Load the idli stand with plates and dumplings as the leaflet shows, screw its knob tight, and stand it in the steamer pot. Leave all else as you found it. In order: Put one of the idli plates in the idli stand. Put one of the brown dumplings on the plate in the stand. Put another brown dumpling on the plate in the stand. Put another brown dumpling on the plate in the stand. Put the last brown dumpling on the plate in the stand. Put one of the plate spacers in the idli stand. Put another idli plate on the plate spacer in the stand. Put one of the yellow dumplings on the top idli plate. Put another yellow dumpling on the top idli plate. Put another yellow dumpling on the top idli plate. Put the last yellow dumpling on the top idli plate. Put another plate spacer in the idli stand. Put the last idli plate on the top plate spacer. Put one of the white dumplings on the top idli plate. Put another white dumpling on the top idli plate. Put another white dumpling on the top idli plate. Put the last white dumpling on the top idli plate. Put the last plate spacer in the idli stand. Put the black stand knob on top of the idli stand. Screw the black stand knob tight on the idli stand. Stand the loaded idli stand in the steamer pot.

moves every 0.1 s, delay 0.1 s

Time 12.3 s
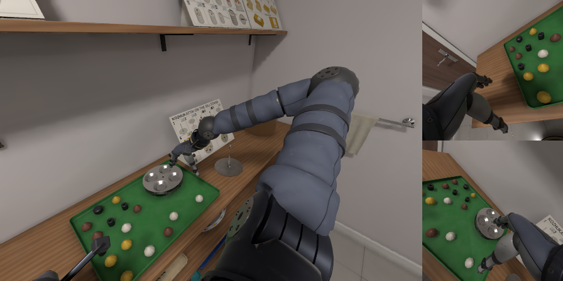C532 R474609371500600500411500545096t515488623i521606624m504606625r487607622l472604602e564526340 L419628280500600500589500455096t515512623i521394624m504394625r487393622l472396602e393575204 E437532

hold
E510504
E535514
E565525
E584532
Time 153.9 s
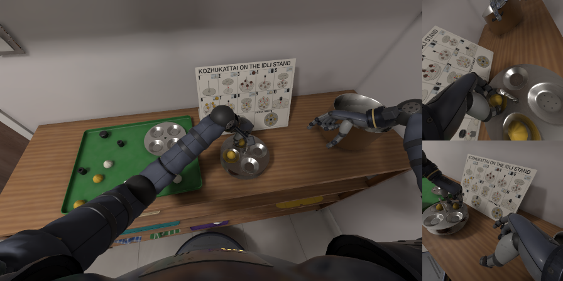C555 R598622340455587478456500590052t515501625i515592626m506544574r490540566l479539560e623595252 L530640346500600500424500436014t515474624i515435625m507456565r490458557l478459552e451613284 E497555

L500499501t500496499i500504499
L500497500t500499500i500501500e497497504
L500494499t500501500i500499500e494495506
L500492500t500502500i500497500e494494508
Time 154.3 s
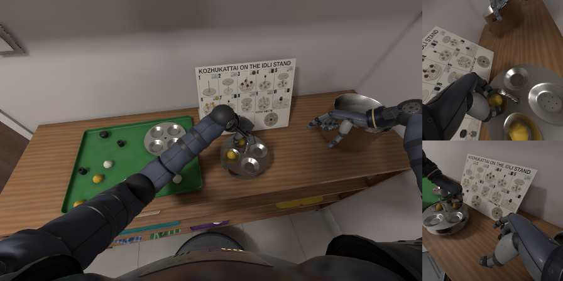C555 R598622340455587478456500590052t515501625i515592626m506544574r490540566l479539560e623595252 L530639346499600500424500436015t515475624i515434625m507456565r490458557l478459552e450612286 E497555

L500488500t500503500i500496500e493491511
L497483499t500506500i500493500m500500502r500500501l500500501e490489512
L484483496t500508500i500490500m500501505r500502503l500500503e481494507
L470486493m500500506r500501506l500500503
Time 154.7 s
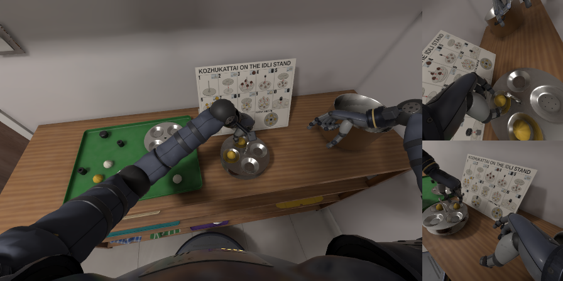C555 R598622340455587478456500590052t515501625i515592626m506544574r490540566l479539560e623595252 L529633346500600500424500436023t515480624i515428625m507456566r490459558l478459553e447609289 E497555

L458489490m500500506l501502505
L452492488r500500504l501502503
L449496488m499500503l501501503
L449499488r500500502e462508479
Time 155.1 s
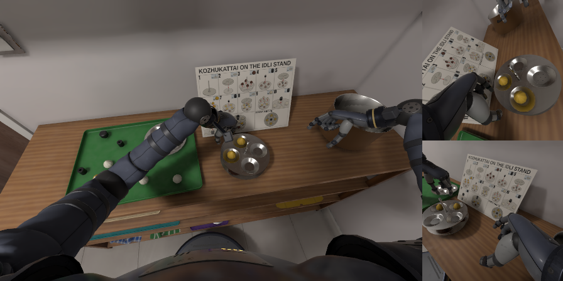C555 R598622340455587478456500590052t515501625i515592626m506544574r490540566l479539560e623595252 L510629341500600501424500435030t515484624i515422625m507456573r490460564l479461558e432610287 E497555

L449501488m500500501l500500501
L449502487
L449503487
L449504488
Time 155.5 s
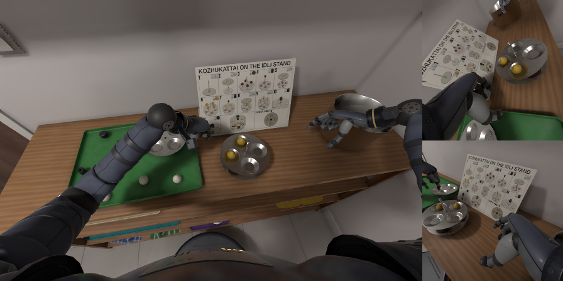C555 R598622340455587478456500590052t515501625i515592626m506544574r490540566l479539560e623595252 L488629336500600500424500435031t515485624i515422625m506456574r490460566l479461559e414612277 E497555

L449504488
L450505488
L450506488
L450506488
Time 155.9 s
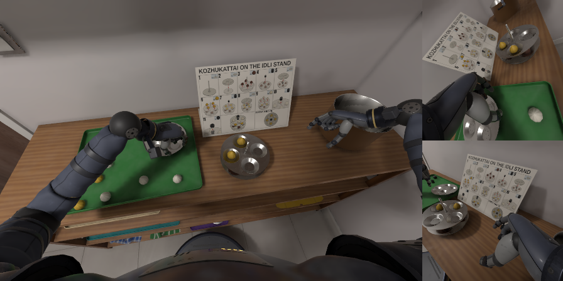C555 R598622340455587478456500590052t515501625i515592626m506544574r490540566l479539560e623595252 L462631330500600500424500435031t515485624i515422625m506456574r490460566l479461559e392608260 E497555

L450506488
L450507488
L450508488
L450508488e475475466
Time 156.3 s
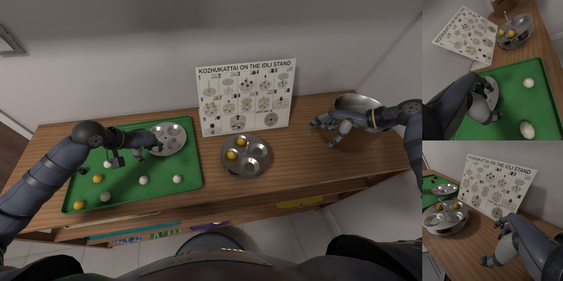C555 R598622340455587478456500590052t515501625i515592626m506544574r490540566l479539560e623595252 L440634324500600500424500435031t515485624i515422625m506456574r490460566l479461559e377598245 E497555

L450509488e479474468
L450510488e481472471
L450510488
L450510488
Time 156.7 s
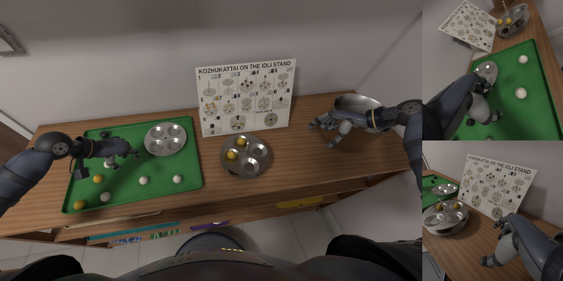C555 R598622340455587478456500590052t515501625i515592626m506544574r490540566l479539560e623596252 L418639319500600500424500435031t515485624i515422625m506456574r490460566l479461559e369585232 E497555

L452510489
L455510489
L460510490
L466510492
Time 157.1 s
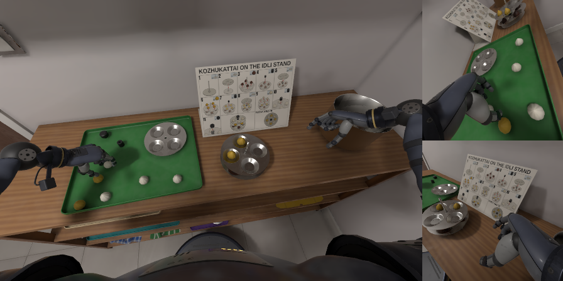C555 R598622340455587478456500590052t515501625i515592626m506544574r490540566l479539560e623596252 L400642315500600500424500435031t515485624i515422625m506456574r490460566l479461559e366577226 E497555

L474509494
L481507495
L490504497
L497501499
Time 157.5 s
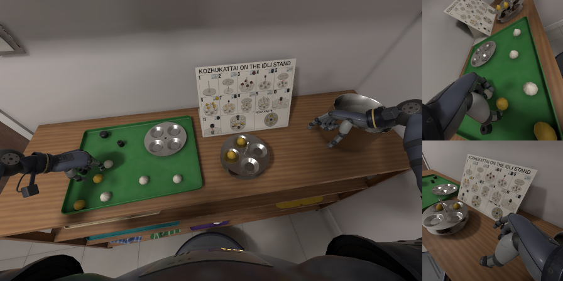C555 R598622340455587478456500590052t515501625i515592626m506544574r490540566l479539560e623596252 L389646312500600500424500435031t515485624i515422625m506456574r490460566l479461559e366576223 E497555

hold
hold
L500507500t500496500i500504500
L500515500t500495500i500505500
L500518500i500505500
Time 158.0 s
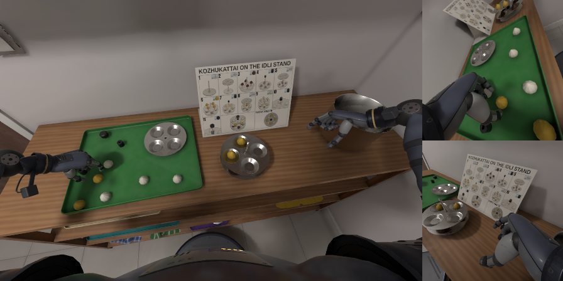C555 R598622340455587478456500590052t515501625i515592626m506544574r490540566l479539560e623596252 L389647312500600500424500435029t515484624i515422625m506456574r490460566l479461559e366577223 E497555

L500517501t500496500i500505500
L500514500t500497500i500505500
L500508500t500497500i500505500
L500504500t500496500i500505500
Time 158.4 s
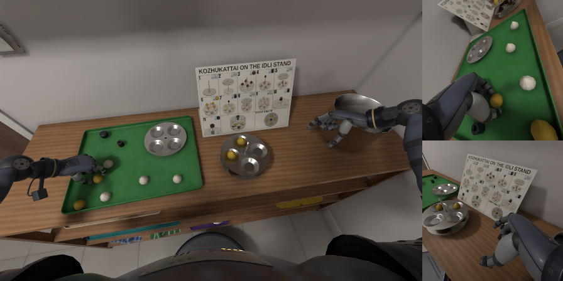C555 R598622340455587478456500590052t515501625i515592626m506544574r490540566l479539560e623595252 L389654312500600500424500435021t515479624i515429625m506456574r490460566l479461559e368583224 E497555

Lt500496500i500505500
Lt500498499i500503499
Lt501494499i501507498m500500497r500500498l500500498
Lr500500497l501500497
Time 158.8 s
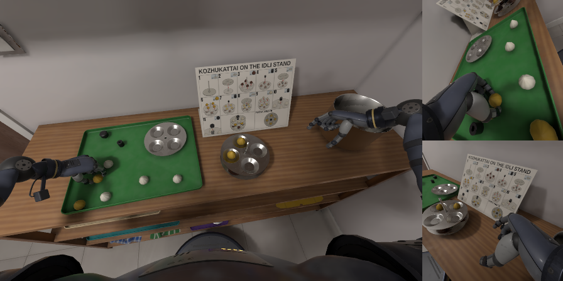C555 R598622340455587478456500590052t515501625i515592626m506544574r490540566l479539560e623595252 L389655312500600500424500435018t515477624i515432625m507456574r490460566l479461559e368584224 E497555

Lt501493499m500500497r500500497
L501498500m500500497r500500497l501499498
L507492500m500500497r500500497l500500498
L514486501i500506499m500500497r500500497l500500498
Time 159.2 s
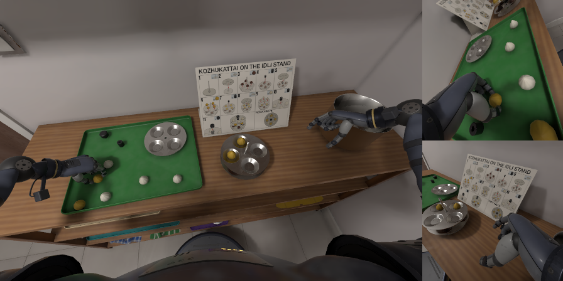C555 R598622340455587478456500590052t515501625i515592626m506544574r490540566l479539560e623595252 L390654312500600500424500435016t515476624i515433625m507456569r490460561l479460555e368583224 E497555

L526485501500501500500
L538487501t500493499i501506499m500500497r500499498l500499498
L545488502
L549487503
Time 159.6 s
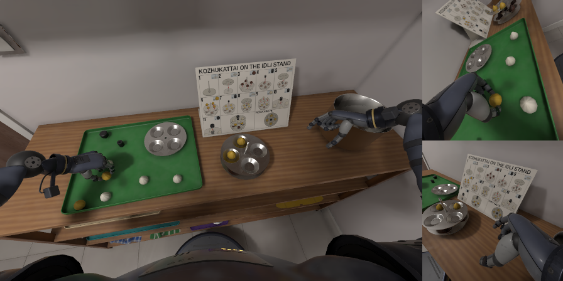C555 R598622340455587478456500590052t515501625i515592626m506544574r490540566l479539560e623596252 L405648313499600500423499436015t515475624i515434625m507456566r490459559l479460553e367581226 E497555

L550487502i500507499m500499499r499499499l500499499
L550486501500501499500
L550485501
L549485500500501500500
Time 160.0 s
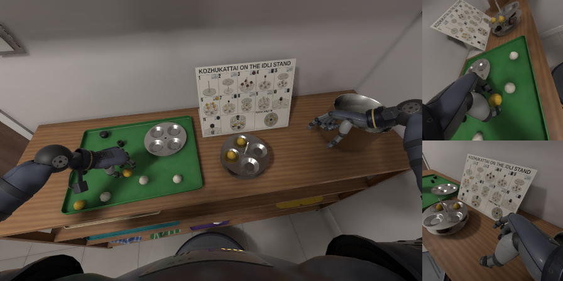C555 R598622340455587478456500590052t515501625i515592626m506544574r490540566l479539560e623596252 L425643314500600500423500437015t515475624i515434625m507455565r490458558l478459552e369586229 E497555

L549485500500501500500
L549485501501501499500
L549485501
L549485500
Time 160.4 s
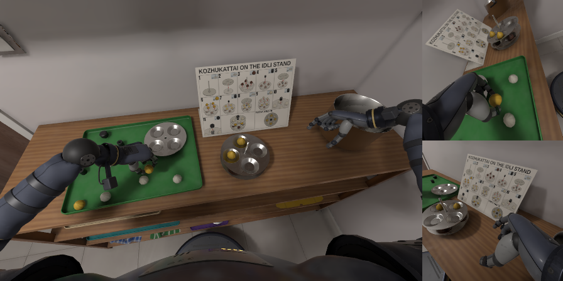C555 R598622340455587478456500590052t515501625i515592626m506544574r490540566l479539560e623595252 L447636314500600501422500438015t515475624i515434625m507455565r490458558l478459552e376597238 E497555

L550485500
L550485501
L549485501500499500500t500492499i501508498r500499499e540524535
L549485501500498500500e544521534
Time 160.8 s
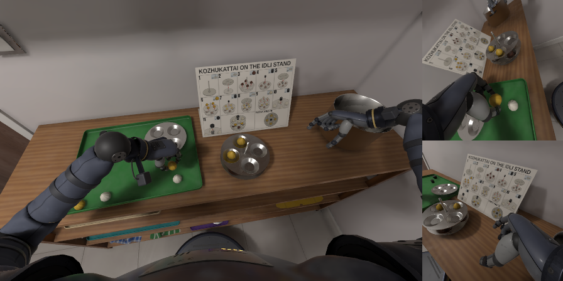C555 R598622340455587478456500590052t515501625i515592626m506544574r490540566l479539560e623595252 L469630314500600501422500438015t515475624i515435625m507455565r490458558l478459552e389609252 E497555

L550486501500497500500
L550487502500497500500
L550488502500497500500
L550488503500497500500
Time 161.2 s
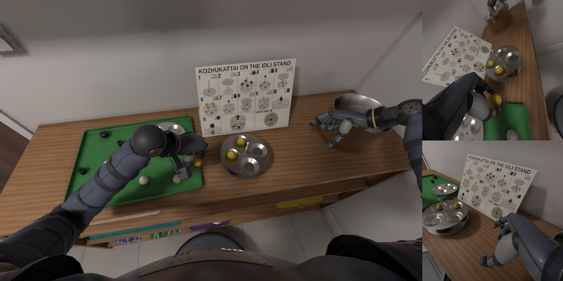C555 R598622340455587478456500590052t515501625i515592626m506544574r490540566l479539560e623595252 L494623315500600500425500434014t514474624i515435625m507455565r490458557l478459552e414617270 E497555

L550489504500497499500e544496530
L550490504500497499500e534485535
L550492506500496500500e534481534
L550495508500496500500e541486524
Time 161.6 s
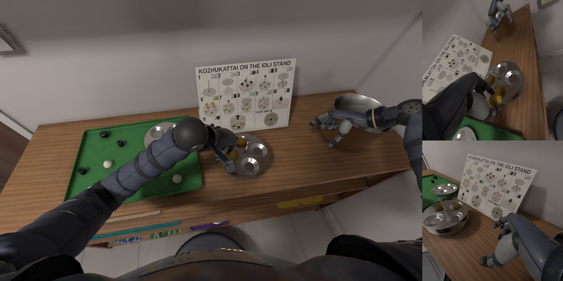C555 R598622340455587478456500590052t515501625i515592626m506544574r490540566l479539560e623595252 L513619317500600500428500431014t514474624i515435625m507455565r490458557l478459552e428614281 E497555

L549499509501496499500e544491514
L548503511501496499500e538488513
L544509516500497499500e527478520
L539517521500497499500e519472523
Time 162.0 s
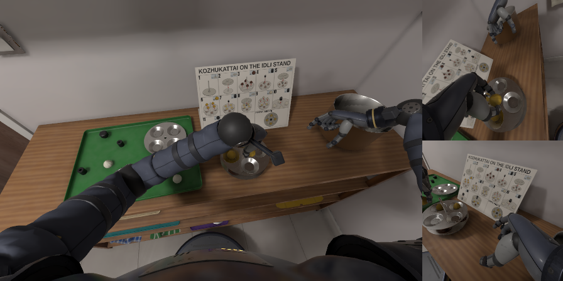C555 R598622340455587479456500590052t515501625i515592626m506544574r490540566l479539560e623595253 L537620323499600500433500426014t514474624i515435625m507455565r490458557l478459552e448605293 E497555

L527526525500497499500e509473521
L516530525500498499500e502477517
L507530521e498482513
L503527515e497485510
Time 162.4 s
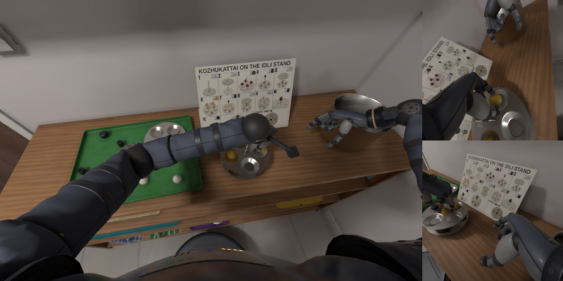C555 R598622340455587478456500590052t515501625i515592626m506544574r490540566l479539560e623595252 L546631332499600500435499424014t514474624i515435625m507455565r490458557l478459552e452596299 E497555

L500522509500499499500e497489507
L499517505e497492505
L499509502e498496503
Le499499501
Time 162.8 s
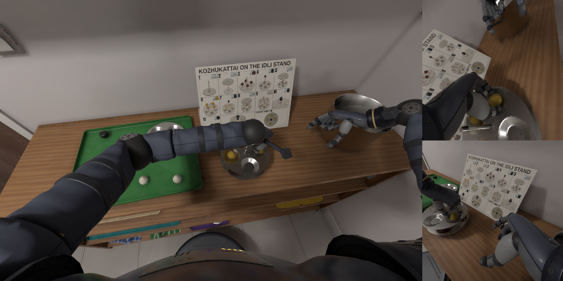C555 R598622340455587478456500590052t515501625i515592626m506544574r490540566l479539560e623595252 L547640336499600500436500423014t514474624i515435625m507455565r490458557l478459552e451591303 E497555

hold
hold
Le501507495
L500500500e503519487
Le506527481
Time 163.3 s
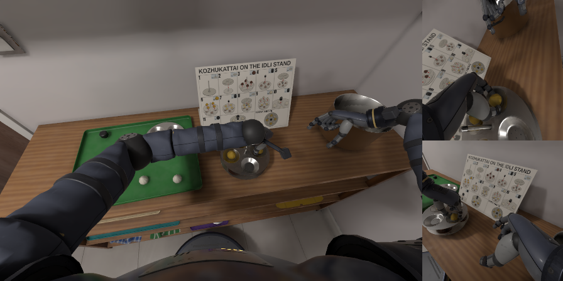C555 R598622340455587478456500590052t515501625i515592626m506544574r490540566l479539560e623595252 L547640336500600500436500423014t514474624i515435625m507455565r490458557l478459552e451595300 E497555

Le508529479
Le510527477
Le513525476
Le514522475
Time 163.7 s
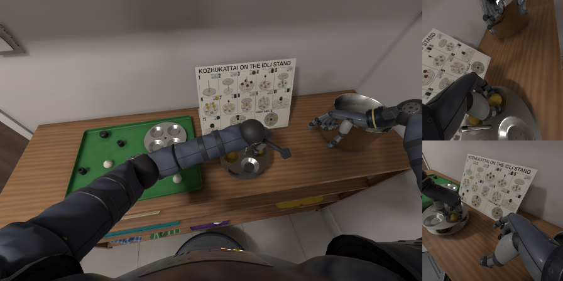C555 R598622340455587478456500590052t515501625i515592626m506544574r490540566l479539560e623595252 L547640336500600500436500423014t514474624i515435625m507455565r490458557l478459552e456606291 E497555

hold
Le504505494
hold
hold
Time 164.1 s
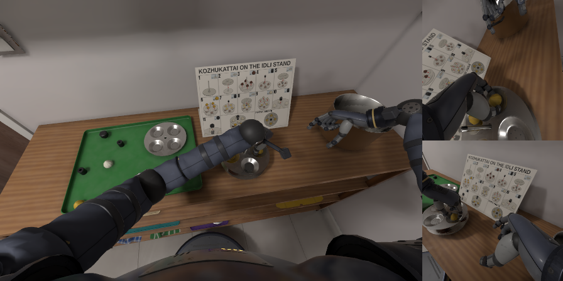C555 R598622340455587478456500590052t515501625i515592626m506544574r490540566l479539560e623595252 L547640336500600500436500423014t514474624i515435625m507455565r490458557l478459552e459610286 E497555

L500500500
Lt501494499i501505499
L500499499t500498500i500502500e498497503
L500497500t500501500i500499500e496495506
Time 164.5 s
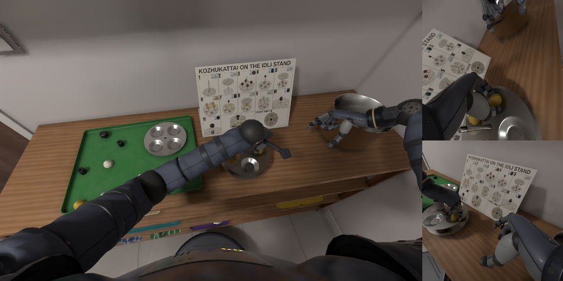C555 R598622340455587478456500590052t515501625i515592626m506544574r490540566l479539560e623595252 L547640336500600500436500423014t514474625i515434626m507455565r490458557l478459552e458609287 E497555

L499495500t500502500i500498500e496494507
L499493500t500503500i500497500e496493508
L500487500t500504500i500496500e495489512
L499481499t500509500i500489500m500500502r500501504l500501502e493485516
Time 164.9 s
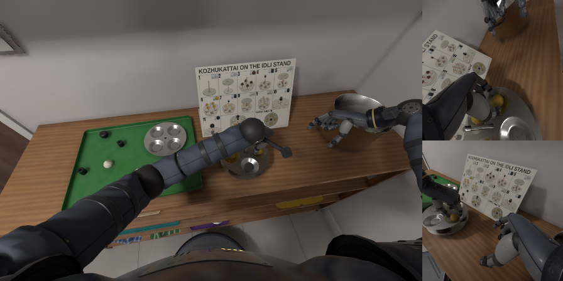C555 R598622340455587478456500590052t515501625i515592626m506544574r490540566l479539560e623595252 L547636336500600500436500423020t514478625i515431626m507455565r490458557l478459552e457606291 E497555

L494476493500503500500t501508500m500500506l501503503e485481519
L487472486500505500500l501503504e477477521
L481467481500507500500m499501505r500500502l501502503e470471524
L477465479499508500500m499501504r500500502l500500502e468471521
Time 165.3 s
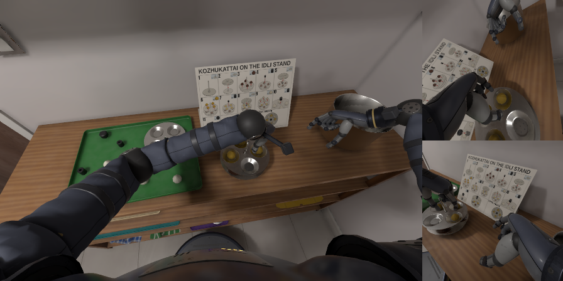C555 R598622340455587478456500590052t515501625i515592626m506544574r490540566l479539560e623595252 L542624330500600501431501428032t515485625i515421626m506456571r490459561l479462556e447596300 E497555

L470468478499509500500m500501503r500500502l500500502e466481512
L464474478499511500500r500500502
L458480479499511500500m500500501r500500502
L454484480499511501500r500500502l500499501e457501491
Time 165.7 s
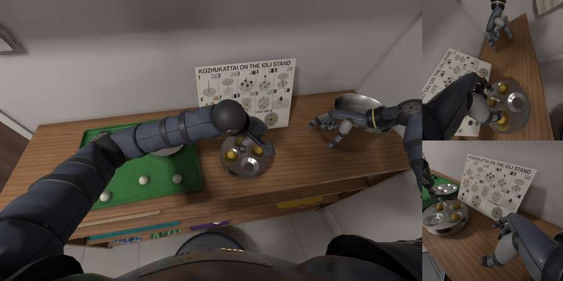C555 R598622340455587478456500590052t515501625i515592626m506544574r490540566l479539560e623595252 L526612321501600501421501439032t515486625i515421626m506456574r490459564l479462558e430590303 E497555

L453490481500512501500e455502487
L452494483500512500500r500501501l500499501e451500483
L451498484499512500500r500501501
L450501485499513501500
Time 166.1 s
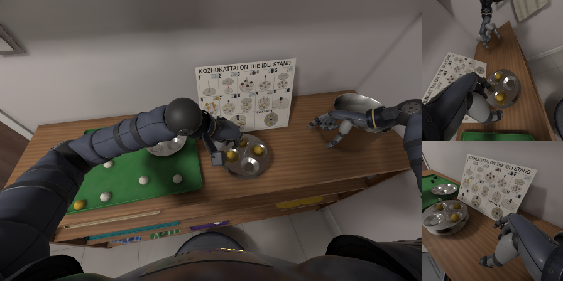C555 R598622340455587478456500590052t515501625i515592626m506544574r490540566l479539560e623595252 L506609313500600501411501454032t515486625i515421626m506456574r490460566l478461559e409590295 E497555

L450504486499513501500
L450506487499512500500
L450508488499512500500
L450509488500512500500
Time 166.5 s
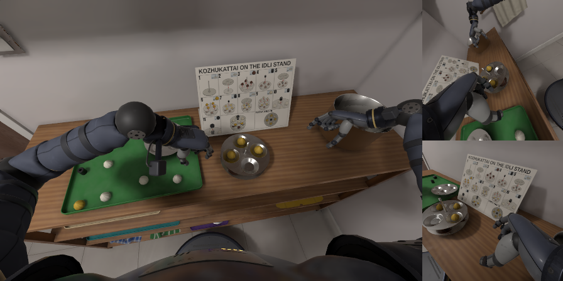C555 R598622340455587478456500590052t515501625i515592626m506544574r490540566l479539560e623596252 L486611308500600500405500469032t515486625i515421626m506456574r490460566l478461559e392588285 E497555

L451510489500511500500
L451512489499511500500
L452513490499510501500
L452513491500510501500
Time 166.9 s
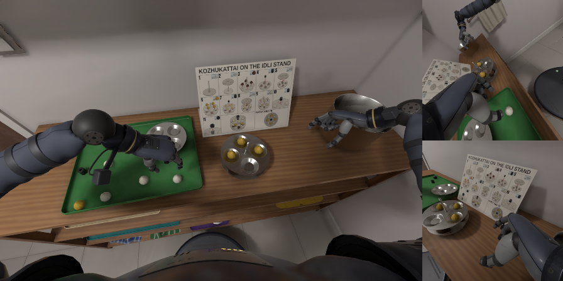C555 R598622340455587478456500590052t515501625i515592626m506544574r490540566l479539560e623596252 L465616303500600500401500486032t515486625i515421626m506456574r490460566l478461559e374580265 E497555

L452514490500509500500
L452515490500508500500
L452516491500506500500
L452516492
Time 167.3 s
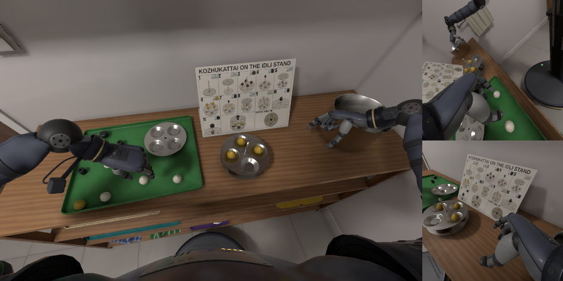C555 R598622340455587478456500590052t515501625i515592626m506544574r490540566l479539560e623596252 L443622298501600501400501499032t515486625i515421626m506456574r490460566l478461559e364569247 E497555

L452517492
L453518491
L453518491
L453518492
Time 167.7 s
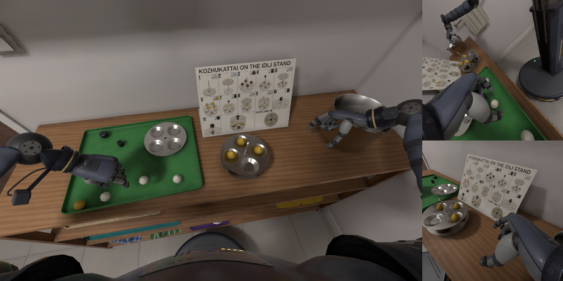C555 R598622340455587478456500590052t515501625i515592626m506544574r490540566l479539560e623595252 L422630295501600501400501500032t515486625i515421626m506456574r490460566l478461559e361557234 E497555

L453519492
L453519492
L455519492
L458518492
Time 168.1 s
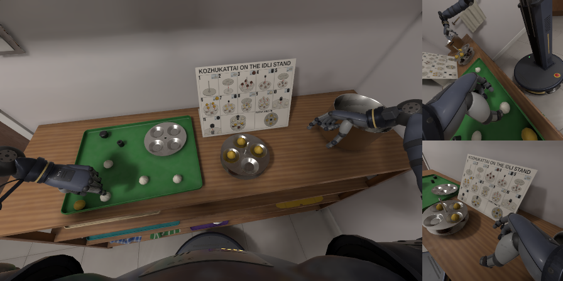C555 R598622340455587478456500590052t515501625i515592626m506544574r490540566l479539560e623595252 L399639291501600501400501499032t515486625i515421626m506456574r490460566l478461559e361549229 E497555

L463516492
L468513494
L475511495
L482508495
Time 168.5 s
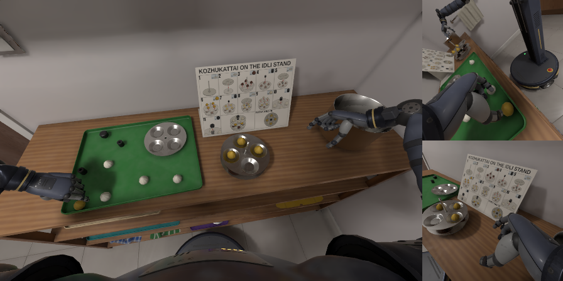C555 R598622340455587478456500590052t515501625i515592626m506544574r490540566l479539560e623596252 L385644288501600501400501500032t515486625i515421626m506456574r490460566l478461559e361549229 E497555

L491504497
hold
L500500500
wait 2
L502498502499500500500
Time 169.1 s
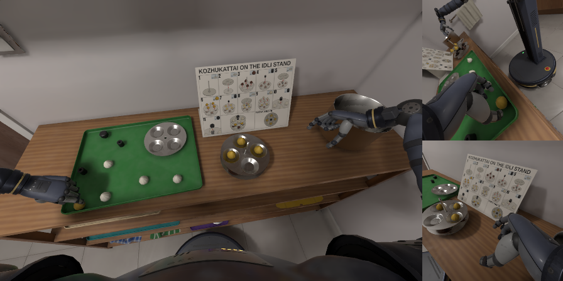C555 R598622340455587478456500590052t515501625i515592626m506544574r490540566l479539560e623595252 L382646287500600501400500500032t515486625i515421626m506456574r490460566l478461559e361550229 E497555

L507495506498499498500
L513491511496498496500
L518487515494497494500
L523481519492497493500
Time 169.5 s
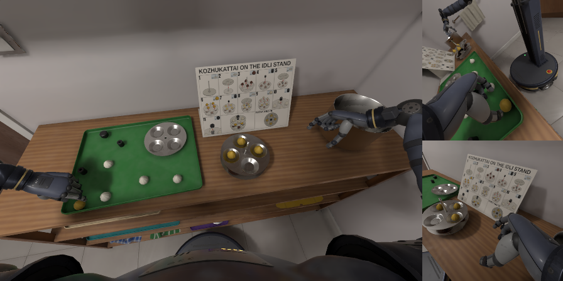C555 R598622340455587478456500590052t515501625i515592626m506544574r490540566l479539560e623595252 L385644290504600497400504498032t515486625i515421626m506456574r490460566l478461559e361552230 E497555

L527474522490497493500e501516515
L529469523488498494500e502514522
L528463524487499495500e503511525
L527459522486500497500e504509527
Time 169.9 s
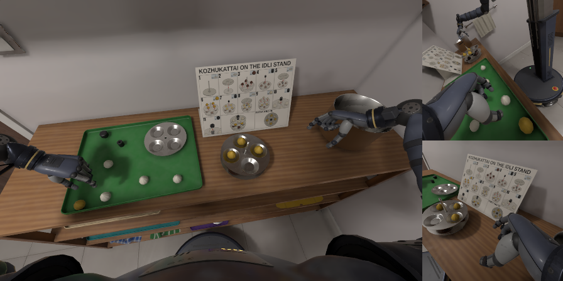C555 R598622340455587478456500590052t515501625i515592626m506544574r490540566l479539560e623595252 L399631299515597480401514492032t515486625i515421626m506456574r490460566l478461559e362560240 E497555

L524457520486502500500e506509531
L520456517487502503500e507505532
L517458514488502505500e507500530
L514462511490502506500e506496525
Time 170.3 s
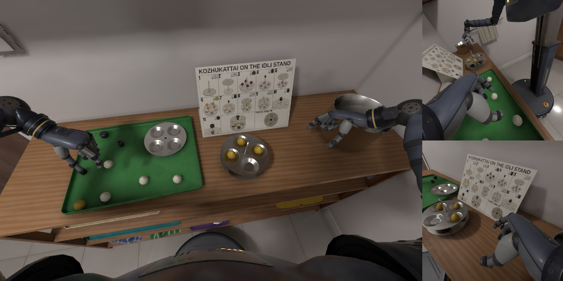C555 R598622340455587478456500590052t515501625i515592626m506544574r490540566l479539560e623596252 L407614306514592463401512492032t515486625i515421626m506456574r490460566l478461559e364562250 E497555

L510467508492502506500e506496522
L507474505494501505500e505495517
L504484503496500504500
L501493501
